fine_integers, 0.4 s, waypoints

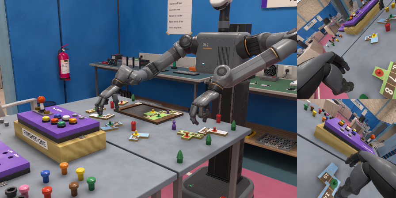R 683 -317 89, 4 -1 -100, 97 -24 4, 85, tips 17 -4 124, 28 97 125, 6 98 125, -13 40 67. L 592 173 120, 0 -1 -100, -94 33 -1, 35, tips 17 -21 123, 26 -73 125, 6 -72 125, -13 -40 66. Base. Camera 1618 741 511, -74 -62 -25, -64 77 0
68259,-31699,8901,24518,19151,435,8542,1694,-437,12414,2817,9696,12474,560,9813,12459,-1309,4014,6690,59190,17311,11991,18129,-25641,135,3494,1675,-2098,12344,2588,-7279,12495,560,-7206,12460,-1309,-4003,6629,0,0,0

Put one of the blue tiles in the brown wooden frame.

68293,-31593,5471,23989,19874,565,5305,1703,1270,12355,2641,7745,12480,560,7916,12460,-1327,4039,6756,59188,17304,12038,18053,-25729,109,3556,1635,-2068,12339,2603,-7284,12493,560,-7213,12457,-1332,-4017,6560,3,0,-5
